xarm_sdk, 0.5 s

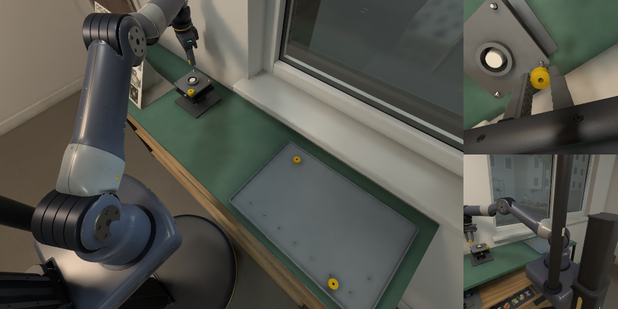R 611 374 160, 0 0 -100, 34 94 0, 23. Base. Camera 208 -304 691, 32 40 -86, 70 -71 -7
arm.set_servo_cartesian([611.2, 373.9, 159.7, -179.8, 0.0, 159.9])
arm.set_gripper_position(177)
base.move(0.0, 0.0, 0.0)

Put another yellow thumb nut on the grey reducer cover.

arm.set_servo_cartesian([610.8, 374.5, 132.0, -179.9, 0.1, 159.9])
arm.set_gripper_position(2)
base.move(0.1, -0.1, 0.0)
